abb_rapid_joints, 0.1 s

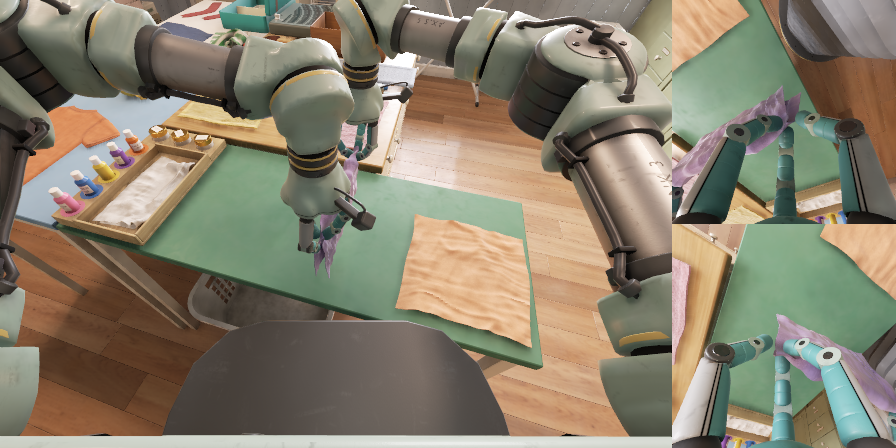R joints 99 9 -97 64 -115 109 36, 595 -40 170, 0 0 -100, -96 30 0, 12, tips 0 -24 147, 8 3 146, -9 3 146. L joints 107 19 -98 118 -106 96 -129, 381 27 172, 0 -1 -100, -96 30 0, 11, tips 0 24 146, 9 -5 147, -7 -1 145. Torso joints 326. Base. Head 0 52. Camera 103 0 554, 62 0 -79, 0 -100 0
T_ROB_R: MoveAbsJ [99.3,9.4,-96.6,63.8,-114.7,108.7,36.2], vmax, fine, tool0;
T_ROB_R: g_MoveTo 11.6;
T_ROB_R: Set_thumb [0.0,-23.5,147.1];
T_ROB_R: Set_index [8.1,3.3,146.1];
T_ROB_R: Set_middle [-8.6,3.1,145.9];
T_ROB_L: MoveAbsJ [107.0,18.6,-98.0,118.2,-106.3,96.0,-128.8], vmax, fine, tool0;
T_ROB_L: g_MoveTo 11.3;
T_ROB_L: Set_thumb [0.0,23.6,146.4];
T_ROB_L: Set_index [8.6,-5.5,147.0];
T_ROB_L: Set_middle [-7.2,-0.7,145.3];
Set_torso [326.2];
Set_base [0.0,0.0,0.0];
Set_head [0.0,51.6];

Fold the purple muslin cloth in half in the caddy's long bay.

T_ROB_R: MoveAbsJ [99.7,9.1,-96.8,62.8,-114.5,109.0,35.3], vmax, fine, tool0;
T_ROB_R: g_MoveTo 0.0;
T_ROB_R: Set_thumb [0.0,-23.7,146.9];
T_ROB_R: Set_index [4.2,2.4,143.9];
T_ROB_R: Set_middle [-3.3,1.7,143.7];
T_ROB_L: MoveAbsJ [108.7,18.6,-97.1,116.8,-104.4,97.2,-130.9], vmax, fine, tool0;
T_ROB_L: g_MoveTo 0.0;
T_ROB_L: Set_thumb [0.0,24.3,147.0];
T_ROB_L: Set_index [3.5,-2.4,144.5];
T_ROB_L: Set_middle [-3.6,-2.1,144.3];
